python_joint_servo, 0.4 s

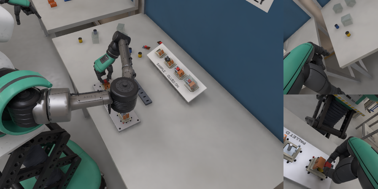R joints 87 38 -86 89 118 -100 -107, 411 -123 66, -1 0 -100, -94 34 2, 3, tips 16 34 124, 16 58 125, 7 45 63, -11 43 56, -22 41 51. L joints 72 116 -60 126 105 -53 -3, 378 411 185, 1 0 -100, -97 26 -1, 66, tips 15 8 124, 15 -102 125, 6 -44 75, -10 -40 66, -21 -39 60. Torso joints 255. Base. Camera -35 -720 846, 49 40 -77, 65 -76 2
right.servo_j([1.512, 0.669, -1.495, 1.553, 2.065, -1.751, -1.861])
right.gripper.move(0.003)
right.move_thumb(0.016, 0.034, 0.124)
right.move_index(0.016, 0.058, 0.125)
right.move_middle(0.007, 0.045, 0.063)
right.move_ring(-0.011, 0.043, 0.056)
right.move_little(-0.022, 0.041, 0.051)
left.servo_j([1.264, 2.020, -1.048, 2.192, 1.826, -0.929, -0.054])
left.gripper.move(0.066)
left.move_thumb(0.015, 0.008, 0.124)
left.move_index(0.015, -0.102, 0.125)
left.move_middle(0.006, -0.044, 0.075)
left.move_ring(-0.010, -0.040, 0.066)
left.move_little(-0.021, -0.039, 0.060)
torso.move(0.255)
base.move(0.000, 0.000, 0.000)

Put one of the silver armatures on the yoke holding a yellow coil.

right.servo_j([1.520, 0.678, -1.486, 1.562, 2.075, -1.757, -1.847])
right.gripper.move(0.007)
right.move_thumb(0.016, 0.031, 0.124)
right.move_index(0.016, 0.061, 0.125)
right.move_little(-0.021, 0.041, 0.051)
left.servo_j([1.195, 1.691, -0.932, 2.062, 1.685, -1.028, 0.010])
left.gripper.move(0.040)
left.move_thumb(0.015, -0.010, 0.125)
left.move_index(0.015, -0.087, 0.126)
left.move_middle(0.006, -0.044, 0.074)
